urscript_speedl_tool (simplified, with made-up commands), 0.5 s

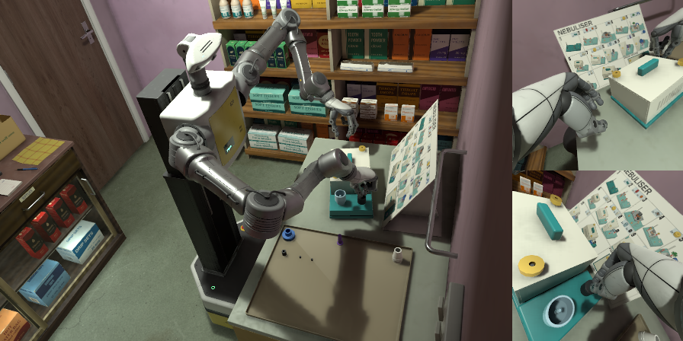R 188 1079 1058, 1 100 -1, 93 0 36, 0, tips 17 42 134, 18 58 136, 6 47 80, -11 44 71. L 171 1058 1389, -5 93 -37, -91 11 41, 31, tips 15 -27 134, 26 -74 135, 7 -74 135, -11 -44 71. Base. Camera 1168, -12 65 75, 98 18 0

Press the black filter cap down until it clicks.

right: speedl(in_tool([0.000, -0.001, 0.030, 0.01, 0.01, 0.00]), a=5)
right: rq_move(255)
right: set_thumb([0.000, 0.017, -0.008])
right: set_index([0.002, -0.020, -0.009])
right: set_middle([0.000, 0.000, -0.007])
right: set_ring([0.000, 0.000, -0.006])
left: speedl(in_tool([0.000, 0.001, -0.001, 0.00, 0.00, 0.00]), a=5)
left: rq_move(179)
left: set_thumb([0.000, 0.000, 0.000])
left: set_index([0.000, 0.000, 0.000])
left: set_middle([0.000, 0.000, 0.000])
left: set_ring([0.000, 0.000, 0.000])
set_base([0.000, 0.000, 0.000])
